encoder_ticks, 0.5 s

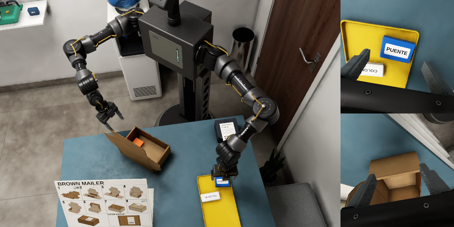R joints 89 22 -94 92 -63 9 66, 543 -54 137, -4 42 -91, -100 -9 0, 80. L joints 105 70 -126 92 -68 4 -30, 439 573 77, 0 0 -100, -64 77 0, 97. Torso joints 799. Base. Camera 938 749 1489, -39 -37 -84, -61 79 -7
3060,2303,980,3093,1329,2155,2797,80,3247,2846,610,3092,1276,2097,1710,97,799,0,0,2048

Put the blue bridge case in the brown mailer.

3060,2304,980,3095,1329,2154,2798,80,3151,2822,607,3055,1369,2084,1696,97,799,0,0,2048
